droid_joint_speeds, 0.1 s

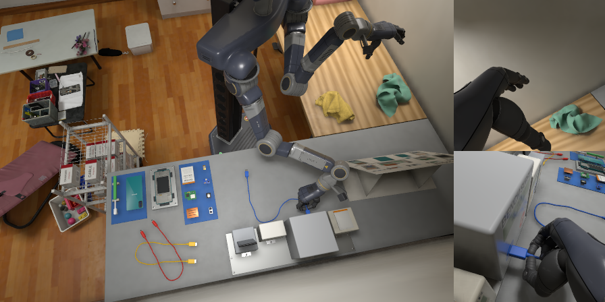R joints 15 47 -25 52 -25 -109 143, 558 -397 42, 30 -34 -89, -76 -65 0, 0, tips 15 39 104, 19 54 107, 7 44 63, -10 42 56, -22 41 51. L joints -54 70 25 109 -90 -90 4, 472 198 426, 36 35 -87, -61 -61 -50, 96, tips 15 12 123, 21 -106 124, 4 -106 125, -13 -107 122, -28 -104 102. Torso joints 574. Base. Camera 411 -768 1157, -24 33 -91, 82 57 -1

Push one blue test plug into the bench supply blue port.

[0.00, -0.01, 0.00, -0.01, 0.00, 0.01, 0.01, 1.00, 0.000, 0.000, 0.000, 0.000, 0.000, 0.000, 0.000, 0.000, 0.000, 0.000, 0.000, 0.000, 0.000, 0.000, 0.000, 0.00, 0.00, 0.00, 0.00, 0.00, 0.00, 0.00, 0.00, 0.000, 0.000, 0.000, 0.000, 0.000, 0.000, 0.000, 0.000, 0.000, 0.000, 0.000, 0.000, 0.000, 0.000, 0.000, 0.000, 0.000, 0.000, 0.00]
